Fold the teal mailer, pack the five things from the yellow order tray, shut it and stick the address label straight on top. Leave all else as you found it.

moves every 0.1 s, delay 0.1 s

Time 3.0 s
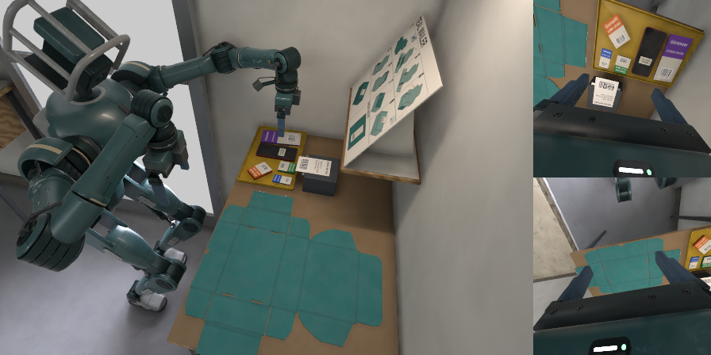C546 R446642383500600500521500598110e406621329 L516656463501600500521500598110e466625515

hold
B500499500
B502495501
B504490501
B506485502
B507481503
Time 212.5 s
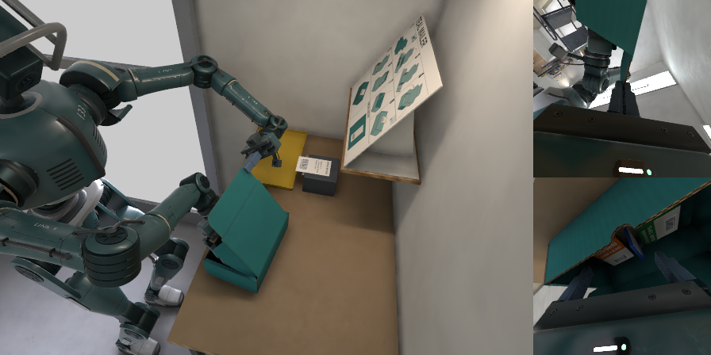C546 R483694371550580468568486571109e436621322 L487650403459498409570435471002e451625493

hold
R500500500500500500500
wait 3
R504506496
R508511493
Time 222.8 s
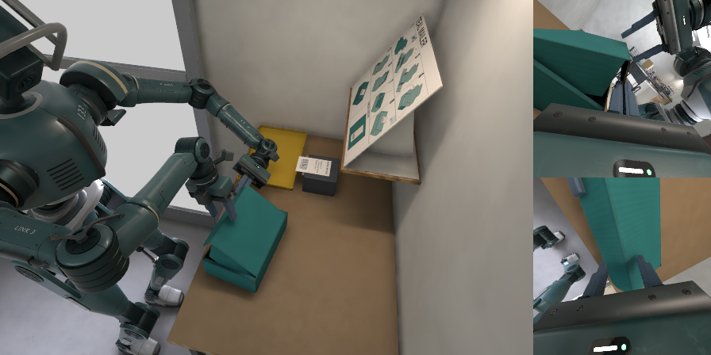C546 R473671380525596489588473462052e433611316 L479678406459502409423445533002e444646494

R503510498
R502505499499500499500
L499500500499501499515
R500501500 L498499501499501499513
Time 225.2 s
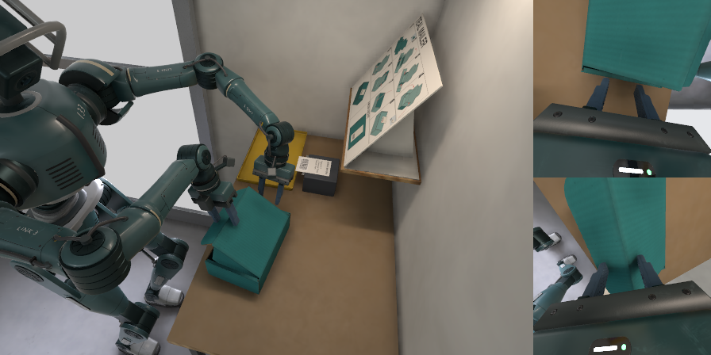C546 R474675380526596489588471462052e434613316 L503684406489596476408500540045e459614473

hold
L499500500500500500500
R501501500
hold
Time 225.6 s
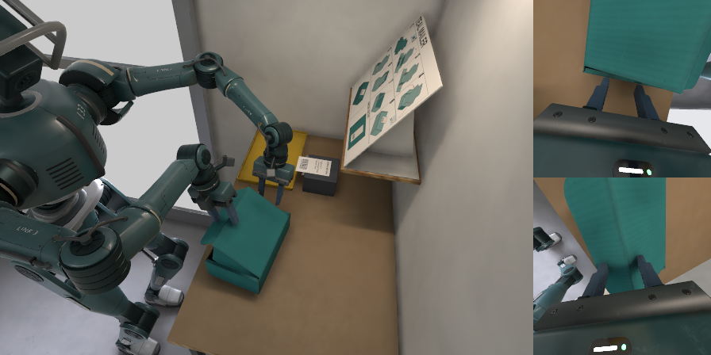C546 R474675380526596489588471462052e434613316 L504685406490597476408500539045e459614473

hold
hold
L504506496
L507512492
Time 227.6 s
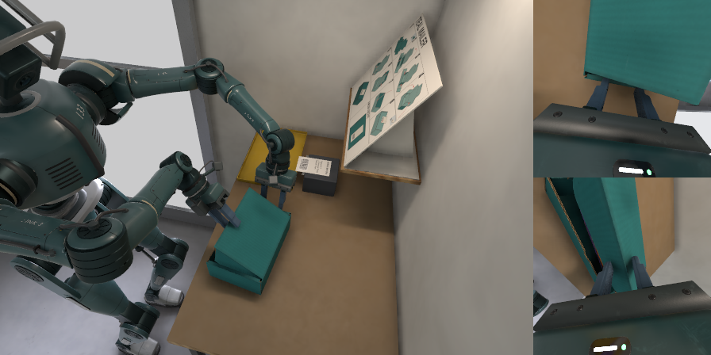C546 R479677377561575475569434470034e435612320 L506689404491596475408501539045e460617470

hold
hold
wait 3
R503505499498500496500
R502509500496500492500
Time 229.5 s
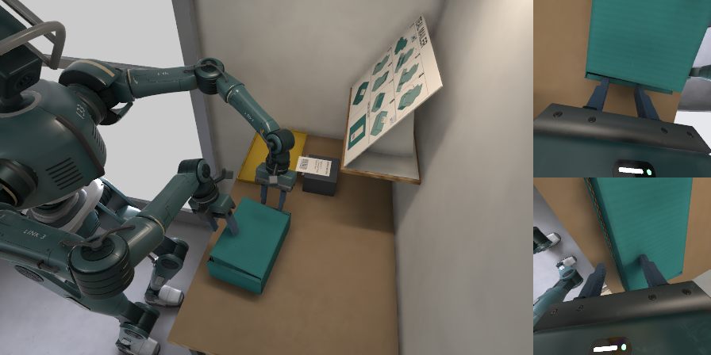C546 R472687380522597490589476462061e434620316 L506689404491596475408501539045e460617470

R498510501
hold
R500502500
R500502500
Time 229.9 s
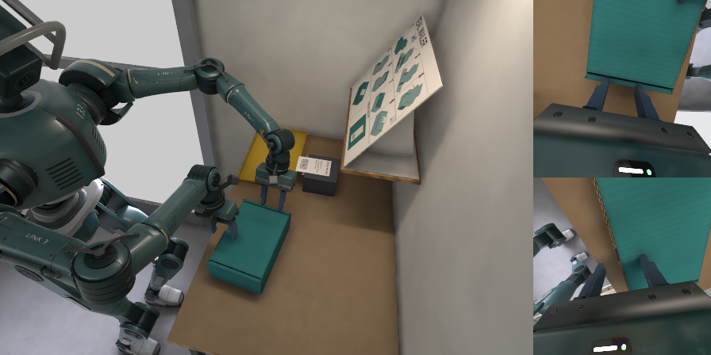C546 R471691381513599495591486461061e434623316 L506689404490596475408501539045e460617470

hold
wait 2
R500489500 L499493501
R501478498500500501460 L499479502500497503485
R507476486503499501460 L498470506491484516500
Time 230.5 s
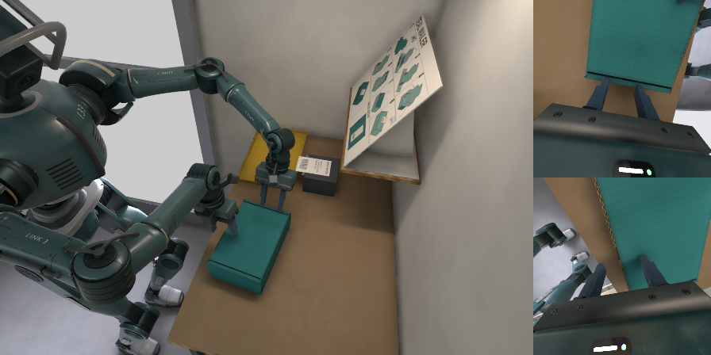C546 R471688381513599495591486461060e434622316 L505687404490596475408500539045e460616470

R511483473506499501460 L497469511481470531500
R516489463508499501464 L498473514476463540500
R518490460508499502500 L499473515477462542500
R518491458508499502500 L500473516479462544500
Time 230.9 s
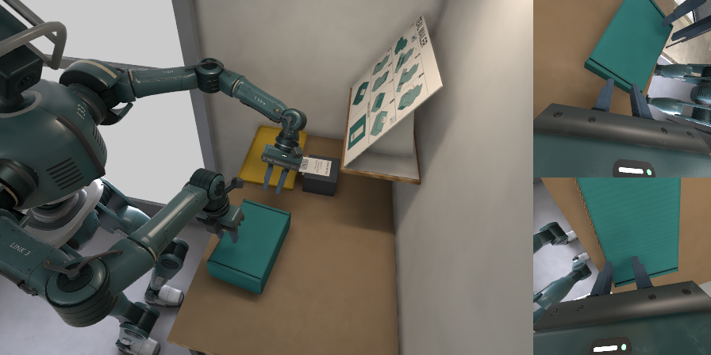C546 R476681369511599504592491461029e430620306 L505674408468576443407463504030e458620476

R517491459509499502500 L502473516480464546500e487520525
R517491459509499502500e484500477 L504476518481466549500e486519525
R517491461508499501500 L505479519481469551500e484520526
R511494475505499500500 L506481520482472552500
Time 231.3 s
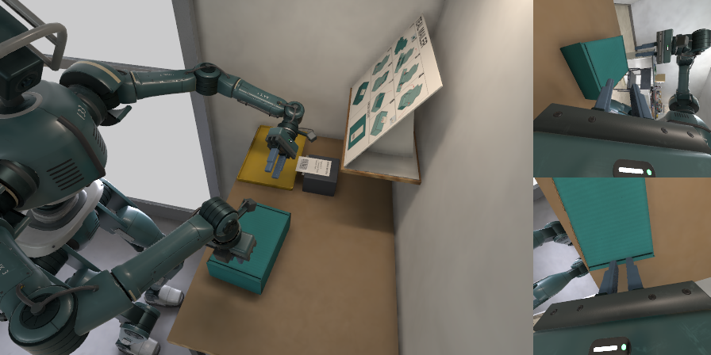C546 R483677351508598516592499462016e422620295 L506664416469531410456411484030e454628487

L506484521482474553500
R500501500 L508485522481476554500
L509488523480477554500
R500500500 L509492523479480554500e472504530
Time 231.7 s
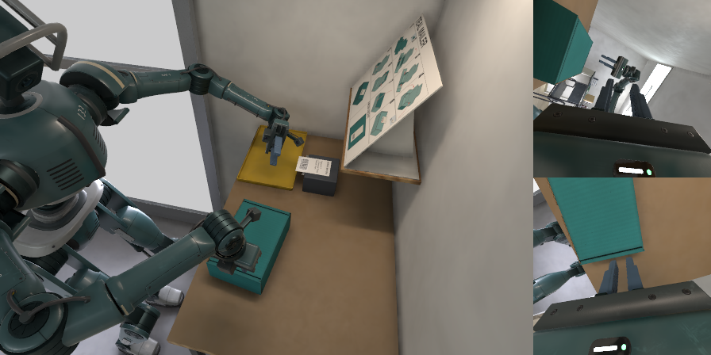C546 R485676347508598520593500463016e420620292 L509657425497491401534406508030e445635499

L508495524477483554500
L509499525475485554500
L509502525473485553500
L509504525472486552500
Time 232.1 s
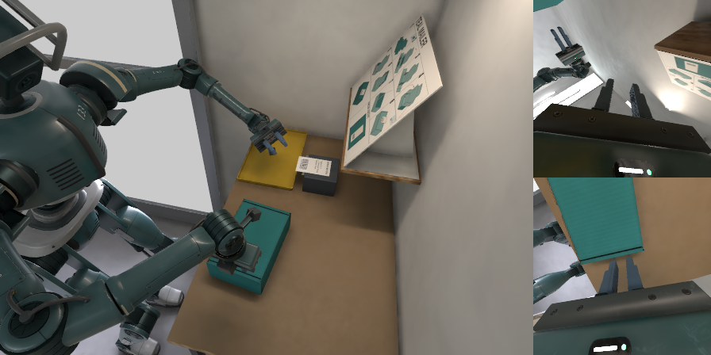C546 R485676347508598519593500462016e420620292 L513655436542471414584476549030e430636513

L509507525470487551500
L508510525467487550500e481492514
L507514524465487548500e485491511
L506516523463487546500
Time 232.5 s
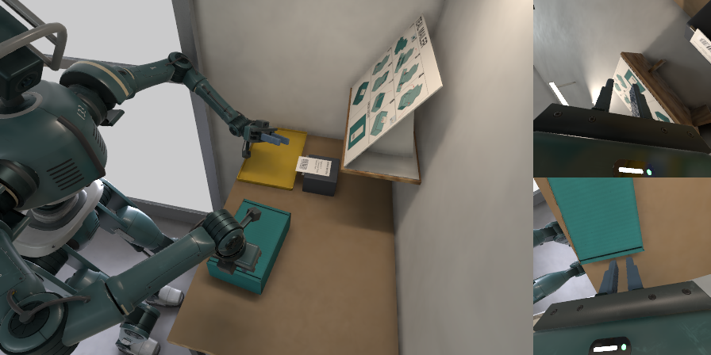C546 R485676347508598519593500462016e420620292 L516659445572478434566550556030e423634518

L505519523462486545500
L505522522461486544500
L503522520462486541500
L502514512476491526500
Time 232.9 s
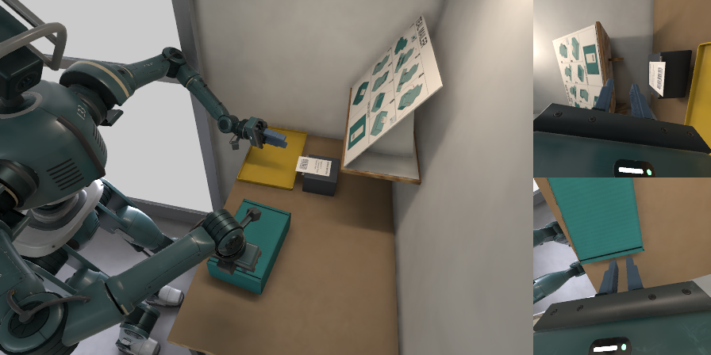C546 R485676347508598519593500462016e420620292 L518668455591506458499599512030e417631522

L500505505491496510500
L501501501
hold
hold
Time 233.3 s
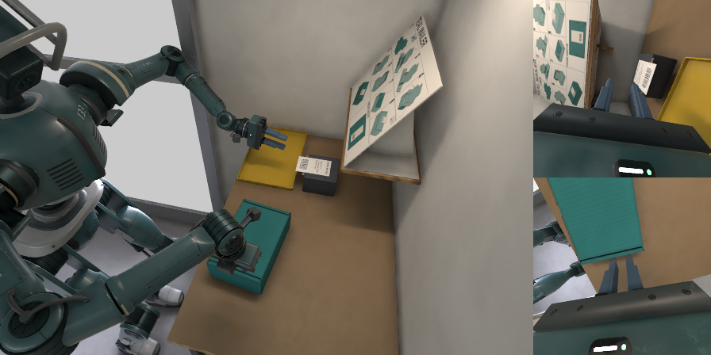C546 R485676347508598519593500462016e420620292 L518669456591511460490599504030e417630522

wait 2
L505511499500500499496
L509522497499501498500
L511529495
L512527496499500498496
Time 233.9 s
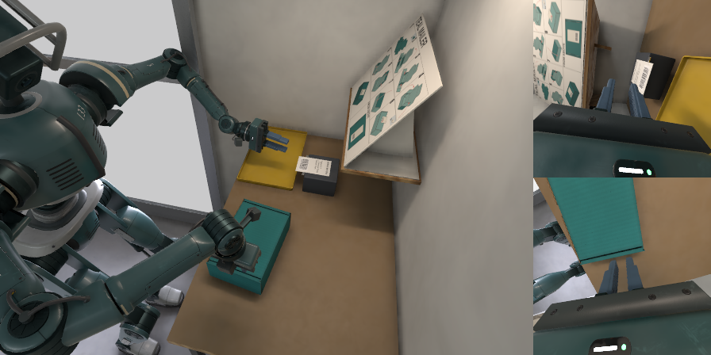C546 R485676347508598519593500462016e420620292 L520674456591509460491600504026e419633521

L512525496499500497500e516516486
L512522496499500497496e515515486
L513516495498500496500
L513512495498499495500
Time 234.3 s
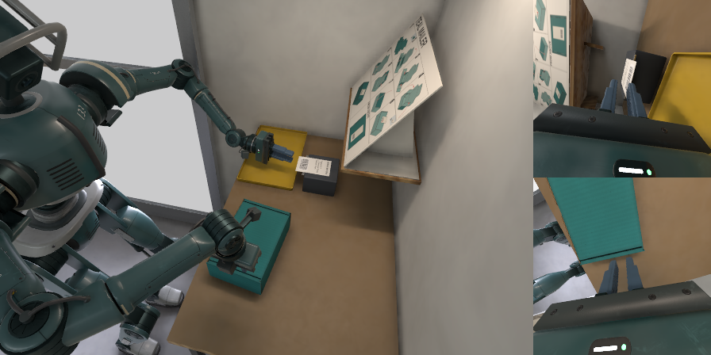C546 R485676347508598519593500462016e420620292 L526685454591505459496600502018e426642514

L514506494
L513502494
L509499496500500500500
L503500499
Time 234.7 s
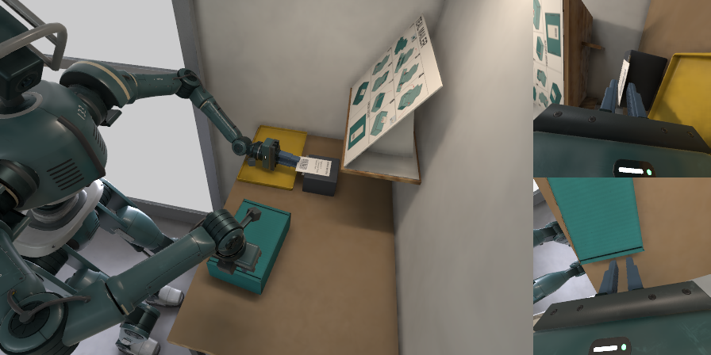C546 R485676347508598519593500462016e420620292 L531688451592500460500600500018e429646510

hold
L499500500500500500482
L500500500
hold
hold
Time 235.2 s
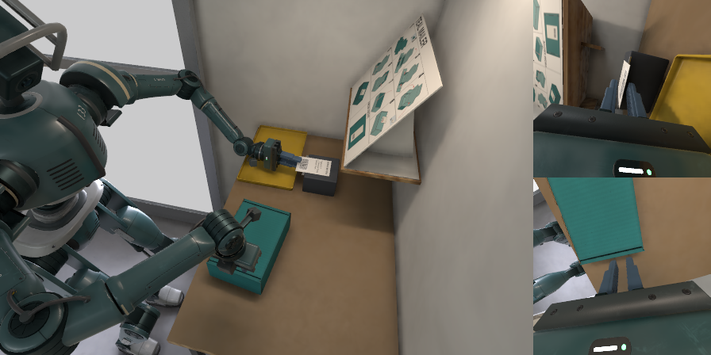C546 R485676347508598519593500462016e420620292 L532687451592500460500600500018e430646510

hold
hold
hold
hold
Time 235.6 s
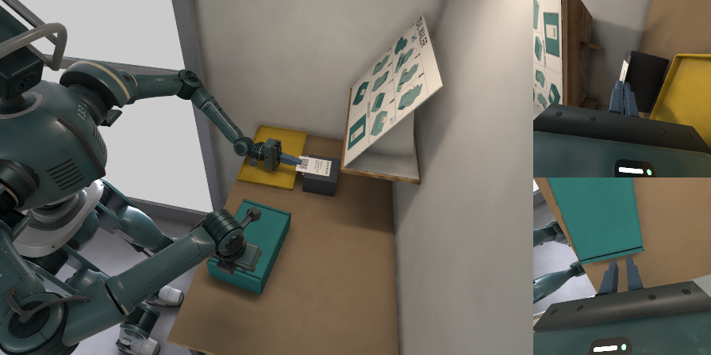C546 R485676347508598519593500462016e420620292 L532688451592500460500600500000e430646509

hold
hold
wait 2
L500495500
L499490500
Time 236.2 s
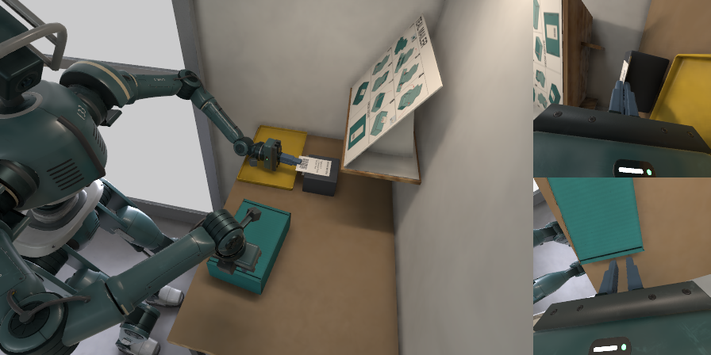C546 R485676347508598519593500462016e420620292 L532687451592500460500600500000e430646509

L494484502
L489481505
L486475507
L484472506
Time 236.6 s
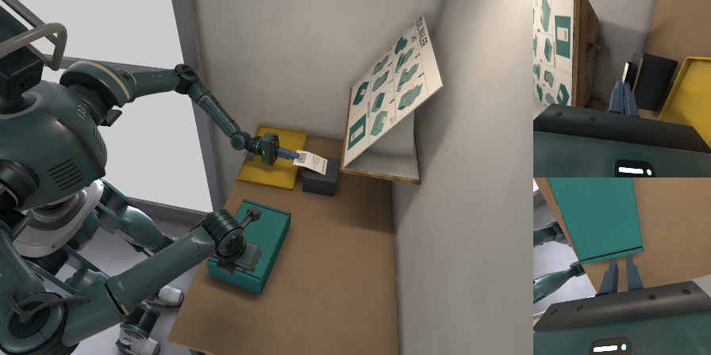C546 R485676347508598519593500462016e420620292 L529680452592500460500600500000e427643513

L480471498
L477475487500501500500
L476483470500502500500
L475492457500503499500e507502495
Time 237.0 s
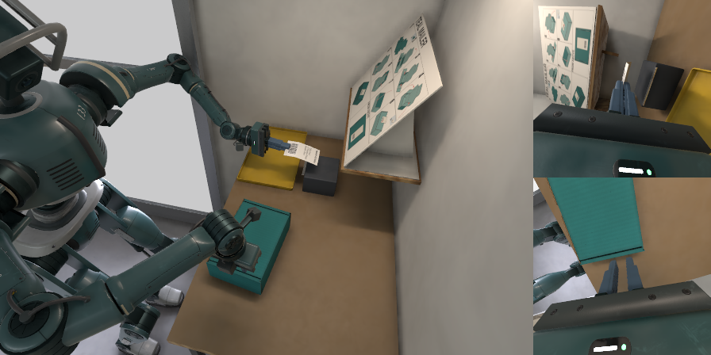C546 R485676347508598519593500462016e420620292 L520669450591501459500600500000e421636519

L474498449499503499500
L473500449499503500500
L472501449500503500500
L473501449500503500500
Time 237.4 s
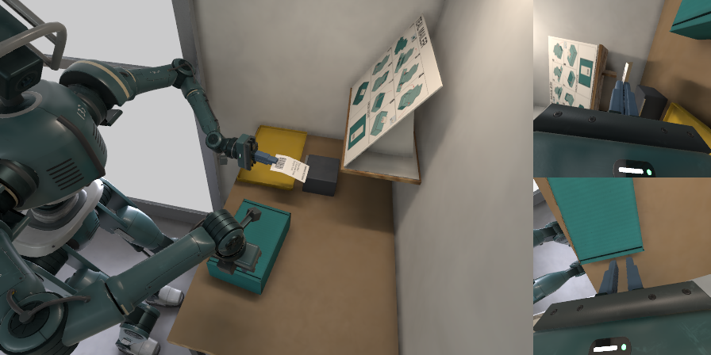C546 R485676347508598519593500462016e420620292 L507668427589500455500600500000e427641514

L473502449500503500500e520519476
L473503449500503500500e521519474
L473504449500503500500
L474505449500503500500
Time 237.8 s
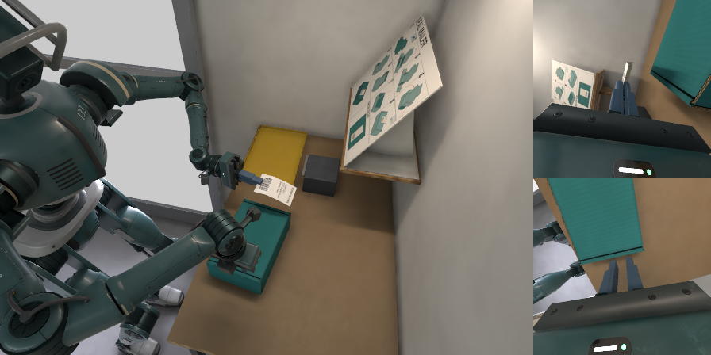C546 R485676347508598519593500462016e420620292 L497669408588500452500600500000e433647507

L473505450500503500500
L473506450500502500500e514524460
L473507450500502500500e512523457
L475507453500503500500e508522458
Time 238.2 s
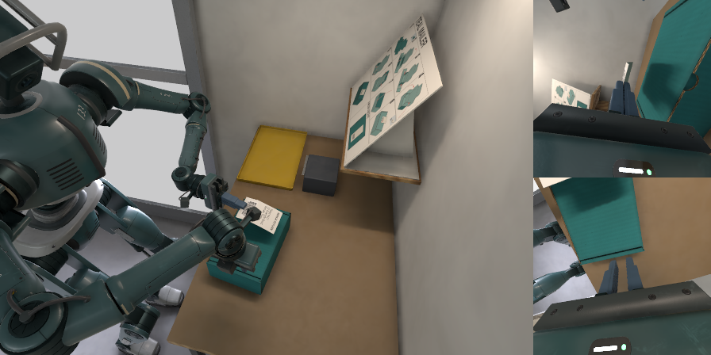C546 R485676347508598519593500462016e420620292 L486672386586500449500600500000e439658491

L484505470
hold
hold
hold
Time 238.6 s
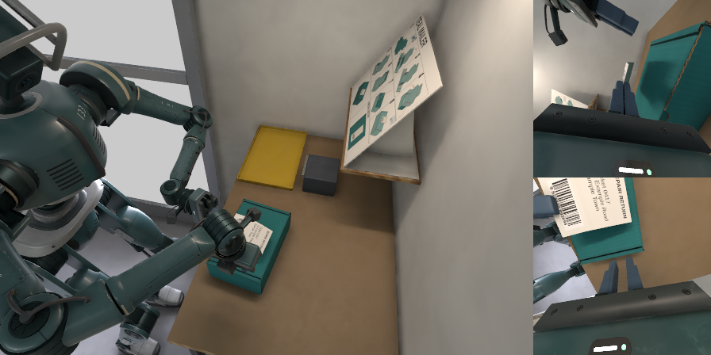C546 R485676347508598519593500462016e420620292 L480673376585500447500600500000e441664480

L500500500
hold
hold
L499509500
L499518499
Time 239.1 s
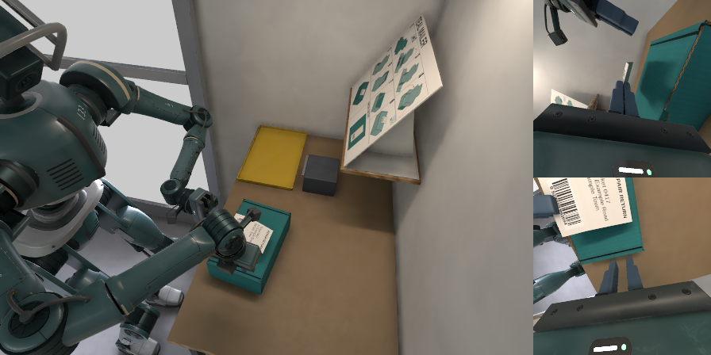C546 R485676347508598519593500462016e420620292 L480673376585500447500600500000e441664480

L499521499
R501500502 L499517500500499501500
R507501515 L498515501503499504500
R513502528 L497513501505500507500
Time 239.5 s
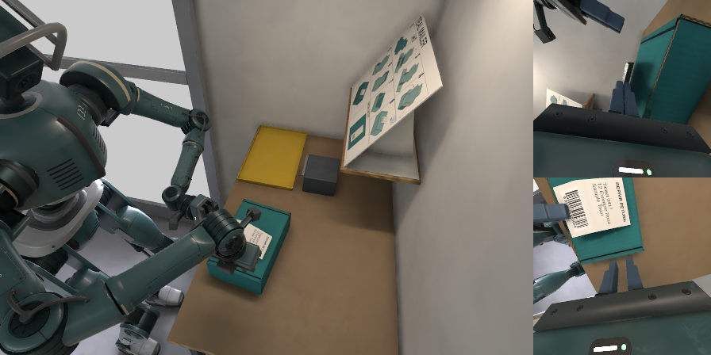C546 R485676347508598519593500462016e420620292 L480681376585500447500600500000e439667479

R516503536 L499508501503500506500
R516503536 L500503501
R516503536500500500500
R515504534
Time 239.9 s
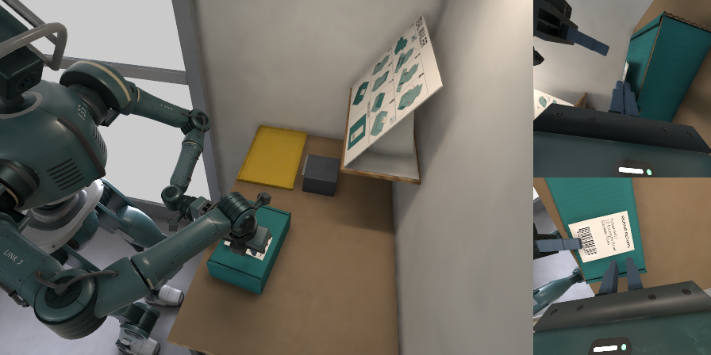C546 R491677361508598519593500463016e428621303 L479684376585509448493600504000e439667479

R510511522
R504520509
R501523500
R500520500
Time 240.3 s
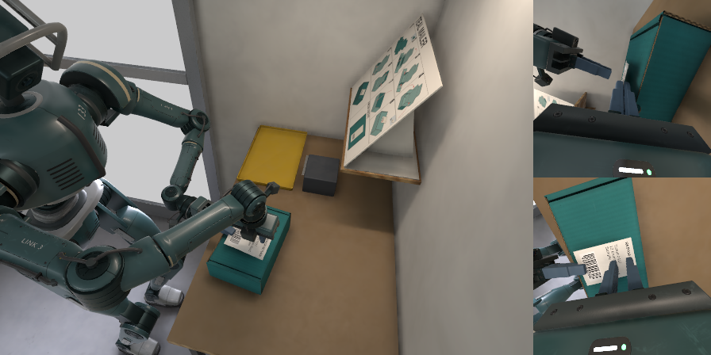C546 R496682370508598519593500462016e433623313 L479684376585509448492600504000e439667479

R500515500
R500512500
R500506500
hold
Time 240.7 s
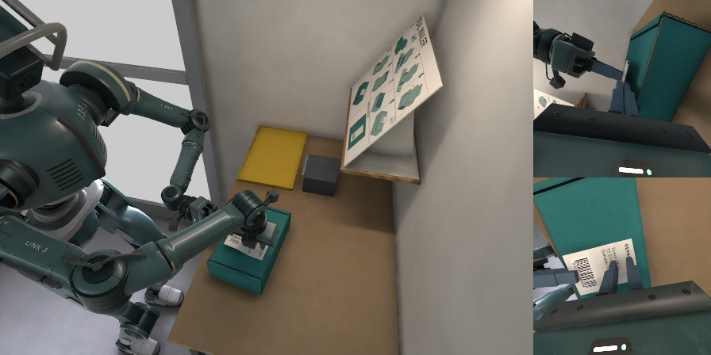C546 R496689370508598519593500463016e432627314 L479684376585509448492600504000e439667479

R500503500
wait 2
L500498500500500500514
L500497500500500500513
L500496500e504496500
L499497501
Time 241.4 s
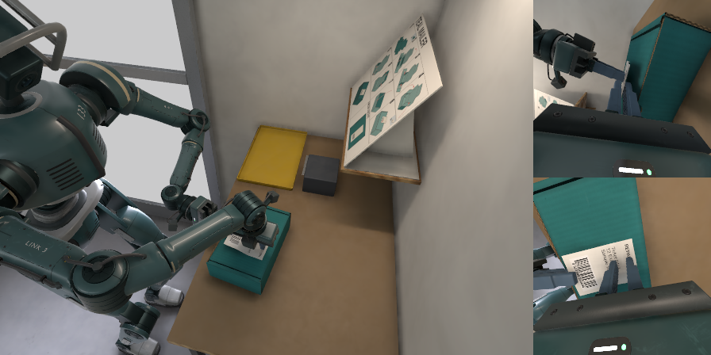C546 R496689370508598519593500463016e432627314 L479684376585509448492600504010e439667479

L490497506
L481497513500500500517
L481496520
R499501500500499500515 L488495526
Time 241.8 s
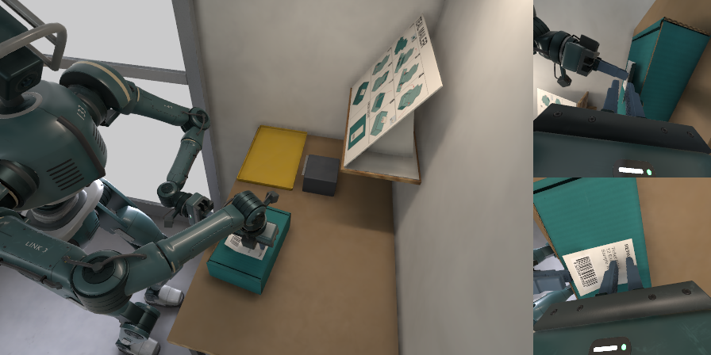C546 R496689370508598519593500463016e432627314 L474682380585509448492600504019e437666484

R495495502 L500492534
R490489504 L510489543e491472542
R480489508 L516487547e489465545
R473496510 L516488547e485464543
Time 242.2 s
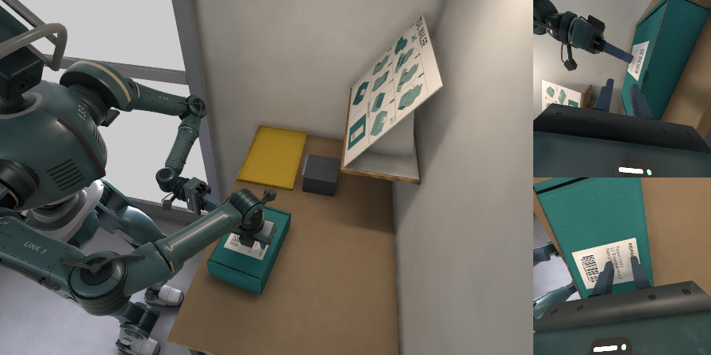C546 R494687371508598519593500463031e432626312 L474679393585509448492600504030e435660495

R476503509 L516488547
R483506506 L515489545
R491509504 L509493528
R496510502 L503498510
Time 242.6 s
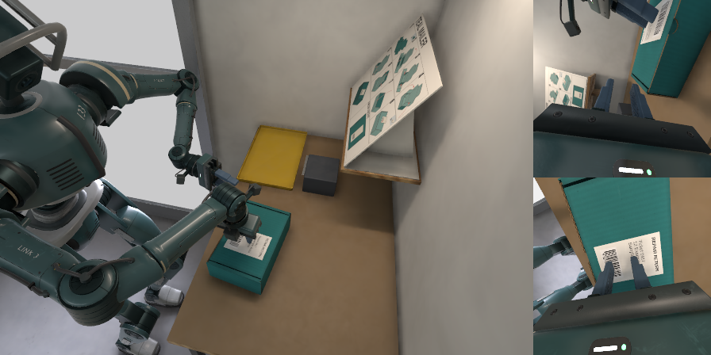C546 R484688375508598519593499463031e430626308 L481674415585508448493600504030e425643514

R499507501
L501500500
hold
hold
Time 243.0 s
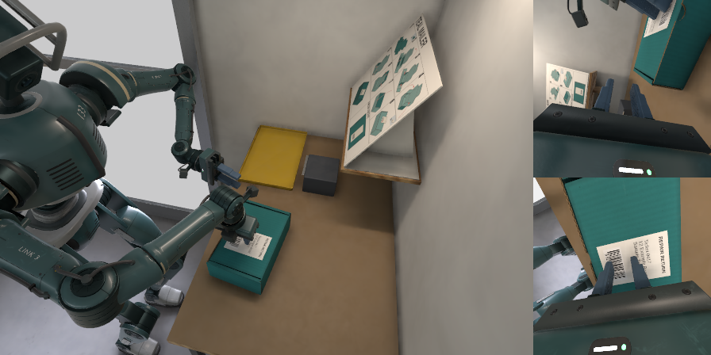C546 R483690375508598519593500463031e430627308 L481673415585508448493600504030e425643514

hold
R500488500500500501520
R498474498500500501529
R490469492
R479474483
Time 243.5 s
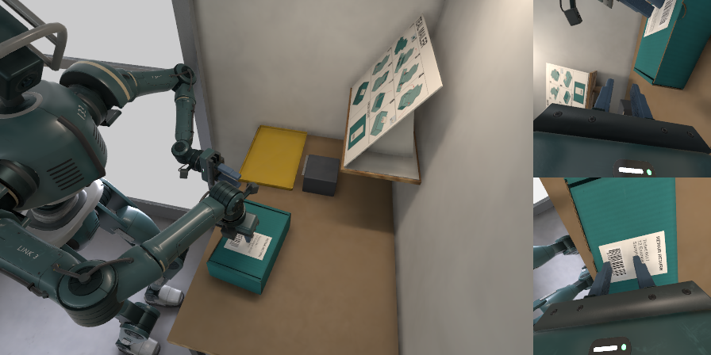C546 R482683375507598519593500463047e429623306 L482673415585508448493600504030e425643514

R469479475
R463482469e474487460
R459484467500500500500
R458484467
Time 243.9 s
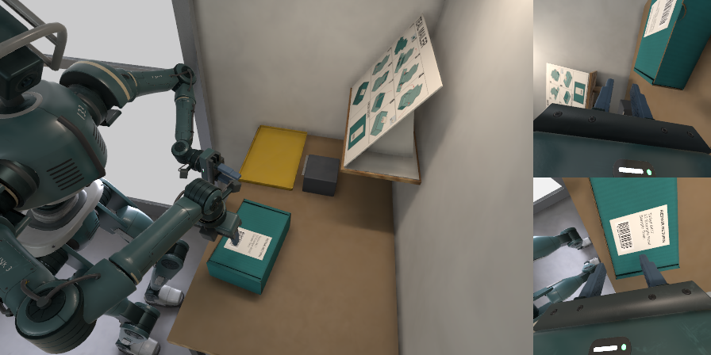C546 R471675366508598519593500463060e422619294 L481673415585508448493600504030e425643514

R458484467
R461485469
R475491480
hold
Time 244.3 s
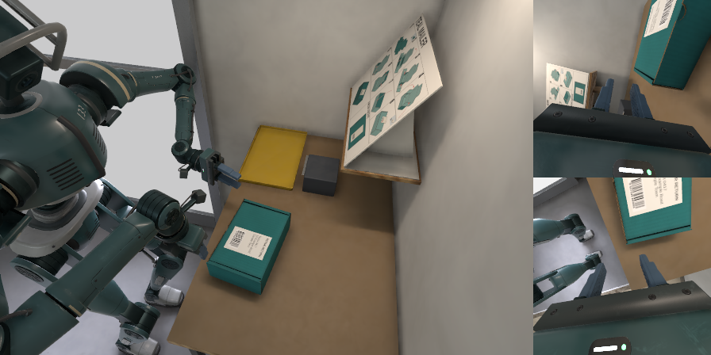C546 R452668351508598519593499463060e405616278 L481673415585508448493600504030e425643514

hold
hold
hold
hold
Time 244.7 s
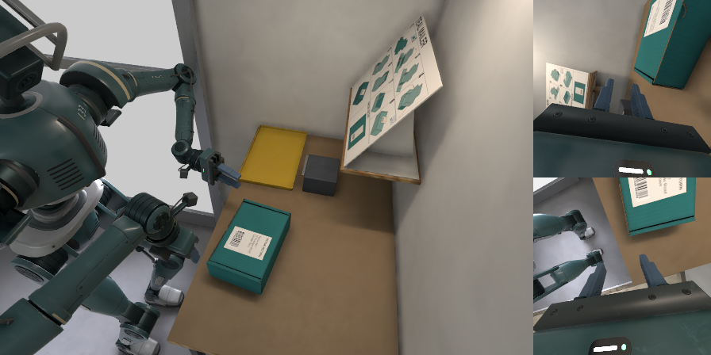C546 R452668350508598519593500463060e405616278 L481673415585508448493600504030e425643514

R500500500
hold
hold
hold
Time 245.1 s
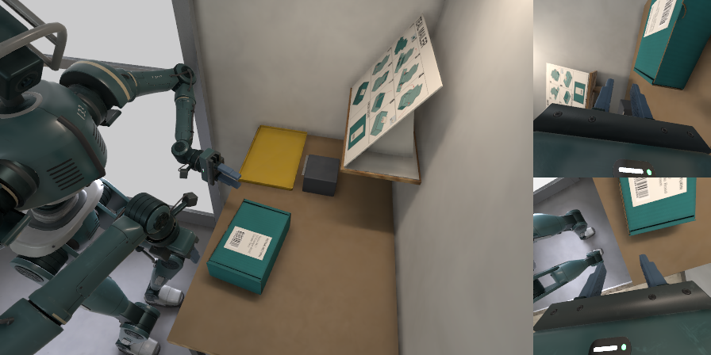C546 R452668350507598519593500463060e405616278 L481673415585508448493600504030e425643514

hold
hold
hold
hold
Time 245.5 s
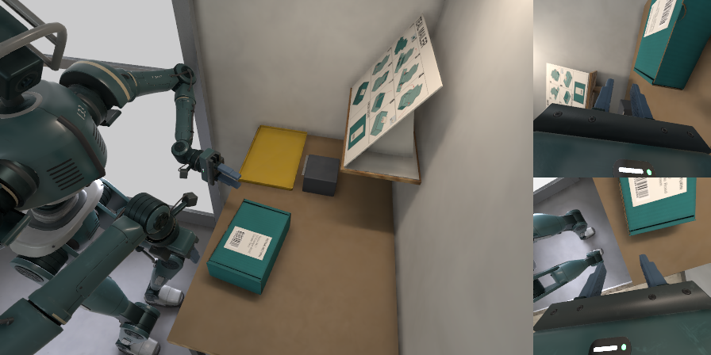C546 R452668350507598519593500463060e405616278 L481673415585508448493600504030e425643514

done
